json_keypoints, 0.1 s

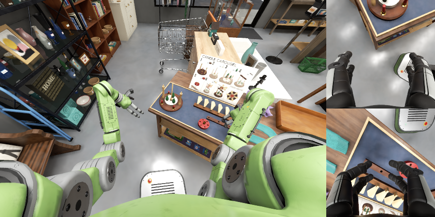R 378 -458 121, 2 0 -100, 0 100 0, 38, tips 18 -27 146, 18 27 147, -18 27 147, -18 -26 146. L 561 143 127, 19 -42 -89, -88 -47 3, 126, tips 18 74 147, 18 -74 147, -18 -74 147, -18 74 147. Base. Camera 106 -7 741, 57 -6 -82, -10 -100 0
{"right": {"points": [375.9, -458.1, 241.5, 378.1, -486.6, 121.4, 378.1, -428.9, 121.6], "thumb": [18.4, -26.8, 146.4], "index": [18.4, 26.9, 147.0], "middle": [-18.4, 26.7, 146.7], "ring": [-18.4, -26.1, 146.4]}, "left": {"points": [537.8, 192.6, 234.1, 496.6, 108.0, 129.8, 625.1, 177.2, 125.1], "thumb": [18.4, 74.0, 146.6], "index": [18.4, -74.1, 146.5], "middle": [-18.4, -74.1, 146.5], "ring": [-18.4, 74.1, 146.5]}, "base": [0.0, 0.0, 0.000]}

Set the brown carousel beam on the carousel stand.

{"right": {"points": [380.5, -459.2, 236.0, 391.7, -486.3, 116.1, 384.9, -429.5, 116.3], "middle": [-18.4, 26.8, 146.6], "ring": [-18.4, -26.1, 146.3]}, "left": {"points": [537.3, 192.2, 234.3, 496.2, 107.6, 130.0, 624.8, 176.9, 125.5]}}
